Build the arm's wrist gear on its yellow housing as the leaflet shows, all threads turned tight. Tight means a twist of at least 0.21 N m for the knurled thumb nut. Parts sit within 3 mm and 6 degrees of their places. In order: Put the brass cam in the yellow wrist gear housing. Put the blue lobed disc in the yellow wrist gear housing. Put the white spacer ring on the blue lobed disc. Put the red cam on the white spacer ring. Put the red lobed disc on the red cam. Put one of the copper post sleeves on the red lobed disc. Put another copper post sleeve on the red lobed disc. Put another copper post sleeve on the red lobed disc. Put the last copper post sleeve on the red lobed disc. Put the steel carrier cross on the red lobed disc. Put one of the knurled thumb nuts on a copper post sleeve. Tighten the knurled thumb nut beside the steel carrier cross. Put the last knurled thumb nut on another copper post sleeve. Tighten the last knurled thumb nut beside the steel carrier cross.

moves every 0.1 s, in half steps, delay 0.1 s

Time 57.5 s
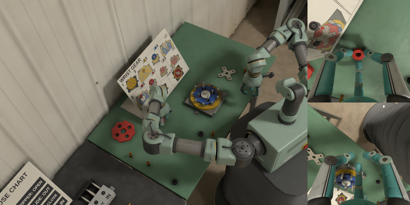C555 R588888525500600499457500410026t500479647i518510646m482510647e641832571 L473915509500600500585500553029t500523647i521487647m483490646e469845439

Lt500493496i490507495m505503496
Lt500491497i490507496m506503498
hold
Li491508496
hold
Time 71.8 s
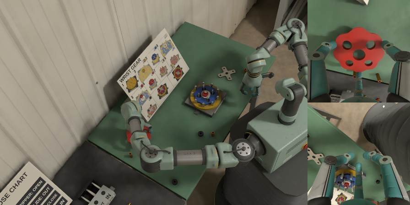C555 R588888525500600499457500410026t500479647i518510646m482510647e641832571 L448905481499600500597501524116t500567648i558467648m444468648e468840411

L671464485499516499500
L670462502499516499500i480513501m520511501
L669464522499516499500
L665464542499516499500
L660466560499518499500
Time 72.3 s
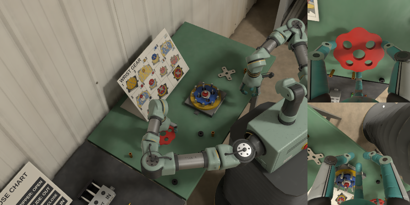C555 R588888525500600499457500410026t500479647i518510646m482510647e641832571 L481899481499600500599501514116t500567648i558467648m444468648e468838413

L652468575499518499500
L644468590500518500500
L637470603501516499500
L626472615501516499500
L617474623501514499500
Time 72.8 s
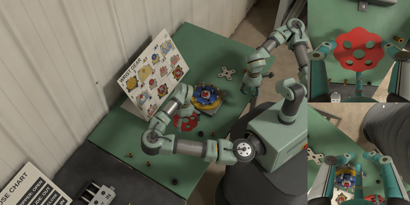C555 R588888525500600499457500410026t500479647i518510646m482510647e641832571 L508893498499600500600501502116t500567648i558467648m444468648e471833443

L607476632501514499500
L597480636501512499500
L586484636501512499500
L572488627
L555494602500506500500
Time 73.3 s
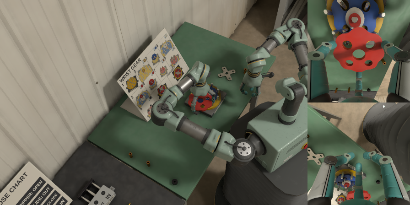C555 R588888525500600499457500410026t500479647i518510646m482510647e641832571 L527890524500600499600500494116t500567648i558467648m444468648e485829472

L536498575
L519500542503504500500
L509498519503502500500t500484501i480514501
hold
hold
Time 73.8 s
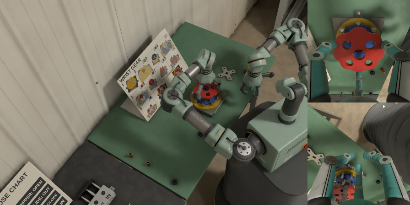C555 R589888525500600499457499410026t500479647i518510646m482510647e641832571 L533890537500600500600500491116t500567648i558467648m444468648e491829480

hold
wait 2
L499496496
L496496496
Lm518512500
hold
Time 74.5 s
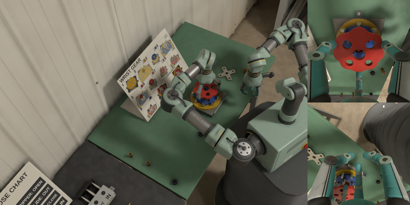C555 R588888525500600499457499410026t500479647i518510646m482510647e641832571 L533890537500600500600500491116t500567648i558467648m444468648e491829480

hold
L500498497
L499510496
L497522494
L497534494
L497536494
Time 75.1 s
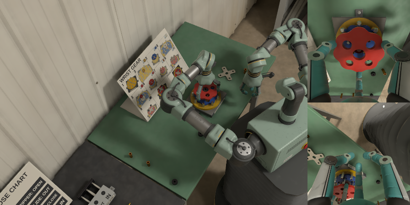C555 R588888525500600499457499410026t500479647i518510646m482510647e641832571 L532893536500600500600500491116t500567648i558467648m444469648e490831480

L499532496
L500524497
L500514497
L501508499
hold
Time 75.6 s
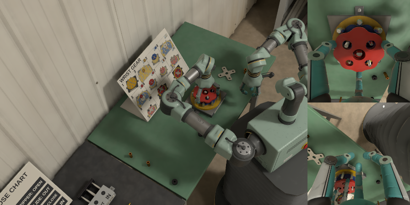C555 R588888525500600499457499410026t500479647i518510646m482510647e641832571 L532898536500600500600500491116t500567648i558468648m444469648e490834480

hold
L500498497
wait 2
L502500496
L502506496
L502508496
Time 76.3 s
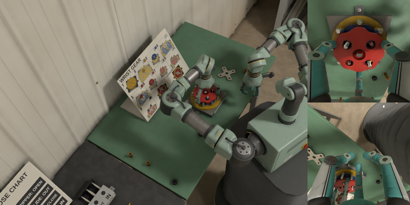C555 R588888525500600499457499410026t500479647i518510646m482510647e641832571 L532899536500600500600500491116t500567648i558468648m444469648e490835480

L501508499t501487501i485511501m514508501
Lt500496501i495504501m505503501
Lt500501500i501500500m499500500
Lt500502500i502499500m498499500
Lt500503500i502498500m497498500
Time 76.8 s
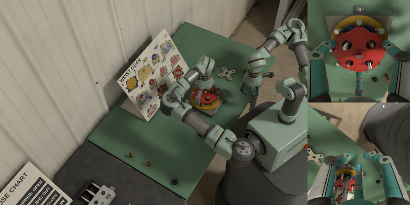C555 R588888525500600499457499410026t500479647i518510646m482510647e641832571 L532901536500600500600500491122t500570648i561466648m442468648e490836480

Lt500504500i503498500m497498500
Lt500504500i504497500m496497500
Lt500502499i502498499m496497499
hold
L500496497m498498499
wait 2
R482502484 L500478497
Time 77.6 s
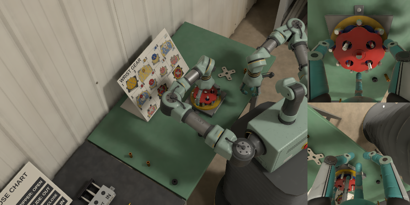C555 R588888525500600499457499410026t500479647i518510646m482510647e641832571 L532901536500600500600500491131t500574647i564464647m437464647e490836480

R462508467 L500458497
R431516442 L500436497
R409522424 L497426494t500495500i496502500m503502500
R392526409 L489434485t500487500i489506500m510506500
R387528403 L479450471m510506500
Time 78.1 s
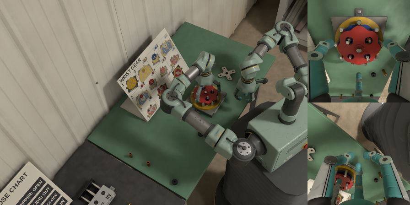C555 R576891515500600499457500410026t500479647i518510646m482510647e621834567 L532890536500600500600500491121t500568647i559466647m440466647e490829479

R386528401 L465466456t500492500i490506500m510506500
R386528401 L456478443t500496500i490506500m510506500
R386530401 L451484437t500496500i490506500m510506500
R387532403 L448490434t500494500i490506500m510506500
R391532407 L448492434t500492500i490506500m510506500
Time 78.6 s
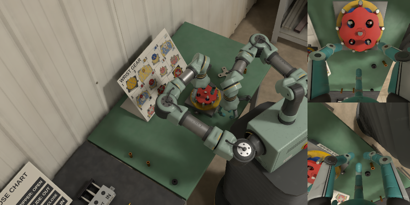C555 R553897495501600500457500410026t500479647i518510646m482510647e593838553 L523886526500600500600500491090t500557647i544475647m456475647e483826468

R402534416501500501500 L448492434t500491500i489506500m510506500
R422532433 L448494434t500492500i489506500m511506500
R444528451 L448494434t500490500i489506500m511506500
R469518472 L448496434t500488500i489506500m511506500
L448496434t500488500i489506500m511506500
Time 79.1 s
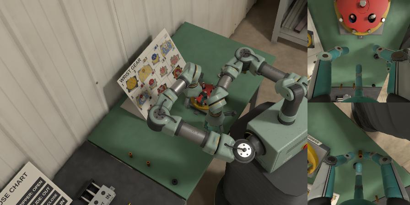C555 R538903483501600500457501410026t500479647i518510646m482510647e579842539 L513885513500600500600500491055t500542647i528484647m472484647e476826453

L449496433t500488500i490506500m510506500
L449496433t500488500i495503500m505503500
L448496434t500488500i497502500m504502500
L448496434t500498499i496502498m504502498
L448498434t500494497i490506495m511506495
